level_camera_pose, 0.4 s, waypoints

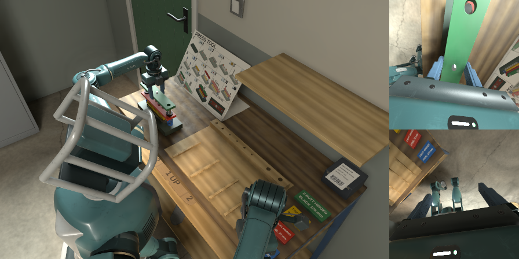R 137 718 323, 0 100 0, 14 0 -99, 110. L -173 909 1135, 1 100 0, 81 0 59, 48. Base. Camera 1055, 0 71 70, 100 0 0
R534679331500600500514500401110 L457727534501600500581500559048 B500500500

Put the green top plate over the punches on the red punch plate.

R534680330500600500514500401110 L457731533501600500581499559036
